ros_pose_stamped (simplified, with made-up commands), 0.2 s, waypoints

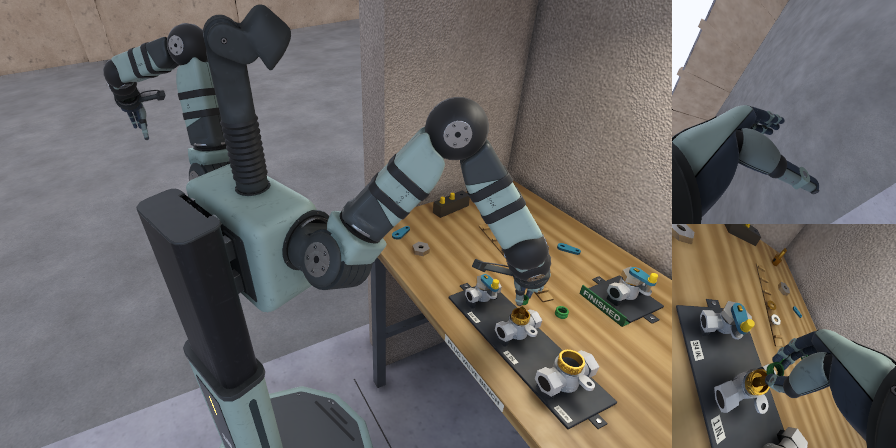R 402 -419 120, 0 0 -100, 99 16 0, 16, tips 13 24 104, 20 53 105, 5 54 105, -9 37 47. L 74 629 319, 0 3 -100, -31 -95 -2, 81, tips 13 10 103, 18 -89 104, 3 -89 105, -11 -90 102. Base. Camera -306 -670 810, 52 62 -58, 73 -68 -7
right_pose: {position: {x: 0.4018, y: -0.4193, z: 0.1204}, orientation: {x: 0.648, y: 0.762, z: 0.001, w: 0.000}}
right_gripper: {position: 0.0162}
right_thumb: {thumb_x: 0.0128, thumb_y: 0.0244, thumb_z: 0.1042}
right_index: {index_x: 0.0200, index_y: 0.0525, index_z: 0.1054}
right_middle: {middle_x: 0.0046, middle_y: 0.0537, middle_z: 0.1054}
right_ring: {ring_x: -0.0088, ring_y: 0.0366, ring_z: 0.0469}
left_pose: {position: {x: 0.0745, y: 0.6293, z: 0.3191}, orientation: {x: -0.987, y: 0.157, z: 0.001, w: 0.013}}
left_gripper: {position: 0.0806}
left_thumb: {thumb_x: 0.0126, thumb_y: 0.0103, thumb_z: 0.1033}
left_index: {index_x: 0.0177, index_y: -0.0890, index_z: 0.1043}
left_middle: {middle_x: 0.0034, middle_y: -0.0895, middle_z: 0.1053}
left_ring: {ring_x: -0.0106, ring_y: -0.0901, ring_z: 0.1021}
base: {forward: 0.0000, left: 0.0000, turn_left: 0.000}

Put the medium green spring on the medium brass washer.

right_pose: {position: {x: 0.3981, y: -0.4228, z: 0.1162}, orientation: {x: 0.648, y: 0.762, z: 0.002, w: -0.003}}
right_gripper: {position: 0.0018}
right_thumb: {thumb_x: 0.0133, thumb_y: 0.0344, thumb_z: 0.1014}
right_index: {index_x: 0.0192, index_y: 0.0478, index_z: 0.1041}
right_middle: {middle_x: 0.0045, middle_y: 0.0478, middle_z: 0.1033}
right_ring: {ring_x: -0.0088, ring_y: 0.0362, ring_z: 0.0472}
